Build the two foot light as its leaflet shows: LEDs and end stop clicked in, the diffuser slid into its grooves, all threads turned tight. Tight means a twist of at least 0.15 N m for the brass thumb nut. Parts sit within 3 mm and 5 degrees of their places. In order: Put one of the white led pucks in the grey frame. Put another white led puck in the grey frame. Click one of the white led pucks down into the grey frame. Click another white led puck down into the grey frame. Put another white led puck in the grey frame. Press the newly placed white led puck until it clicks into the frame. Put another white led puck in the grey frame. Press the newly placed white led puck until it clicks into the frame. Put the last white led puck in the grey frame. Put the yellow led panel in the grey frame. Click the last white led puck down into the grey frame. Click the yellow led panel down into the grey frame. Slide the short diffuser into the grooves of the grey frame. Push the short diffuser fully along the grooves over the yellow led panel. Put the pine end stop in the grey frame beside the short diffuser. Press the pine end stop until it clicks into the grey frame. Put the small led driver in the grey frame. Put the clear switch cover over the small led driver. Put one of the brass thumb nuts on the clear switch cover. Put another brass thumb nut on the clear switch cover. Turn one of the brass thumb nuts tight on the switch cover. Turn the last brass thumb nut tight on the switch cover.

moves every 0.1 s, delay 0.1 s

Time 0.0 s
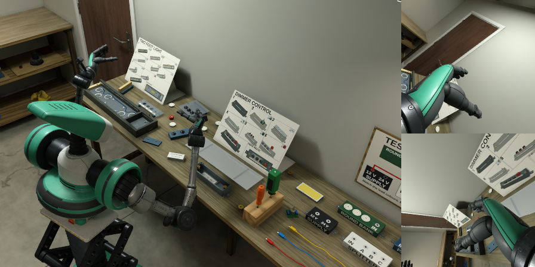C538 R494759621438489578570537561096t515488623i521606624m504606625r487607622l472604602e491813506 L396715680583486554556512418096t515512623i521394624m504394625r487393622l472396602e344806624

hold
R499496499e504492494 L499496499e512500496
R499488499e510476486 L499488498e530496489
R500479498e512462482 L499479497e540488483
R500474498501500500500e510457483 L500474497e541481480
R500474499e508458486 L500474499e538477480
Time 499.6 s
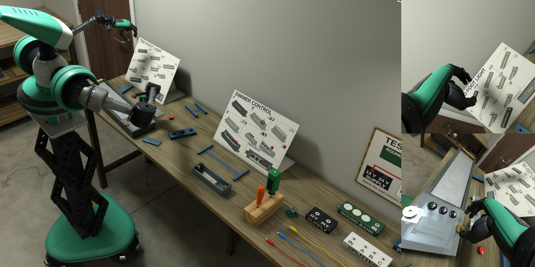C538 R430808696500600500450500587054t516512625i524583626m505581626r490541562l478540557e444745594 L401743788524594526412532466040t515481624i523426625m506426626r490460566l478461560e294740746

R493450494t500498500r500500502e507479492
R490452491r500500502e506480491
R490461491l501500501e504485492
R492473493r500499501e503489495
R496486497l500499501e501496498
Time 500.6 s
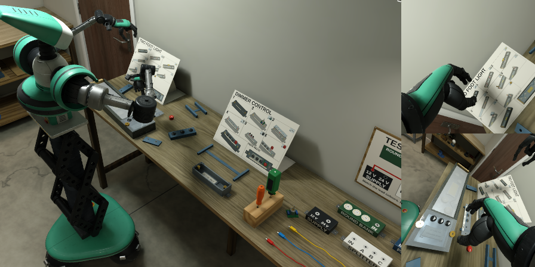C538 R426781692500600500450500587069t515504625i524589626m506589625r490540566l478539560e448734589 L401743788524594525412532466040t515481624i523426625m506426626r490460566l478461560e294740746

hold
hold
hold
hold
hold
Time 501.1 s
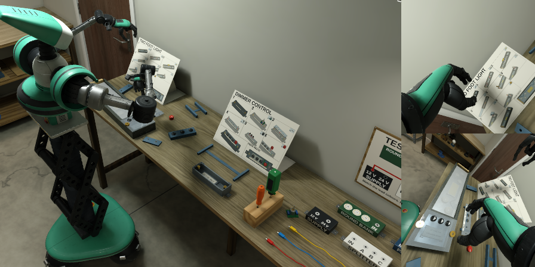C538 R426781692500600500450500587069t515504625i524589626m506589625r490540566l478539560e448734589 L400743788524594526412532466040t515481624i523426625m506426626r490460566l478461560e294740746

hold
hold
hold
hold
hold
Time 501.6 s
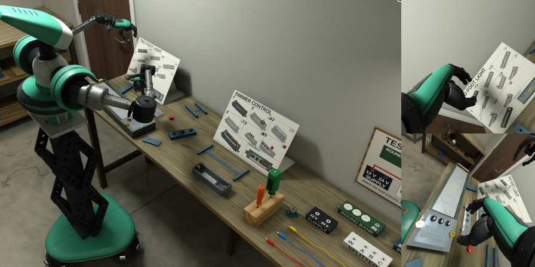C538 R426781692500600500450500587069t515504625i524589626m506589625r490540566l478539560e448734589 L400743788524594526412532466040t515481624i523426625m506426626r490460566l478461560e294740746

done
